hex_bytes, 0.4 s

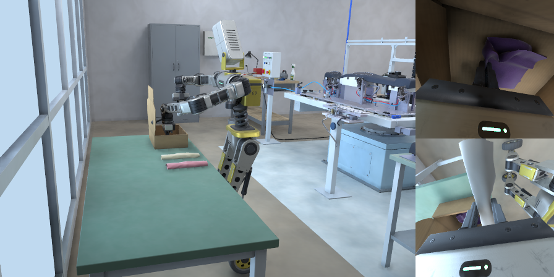R -169 427 2414, 7 97 -25, 97 0 26, 29. L -233 563 2116, -1 100 6, -24 -6 97, 3. Base. Camera 580, 0 25 97, 100 -2 0

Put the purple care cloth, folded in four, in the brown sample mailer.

800800800800800800CB77F7808734815813803F7C800800800
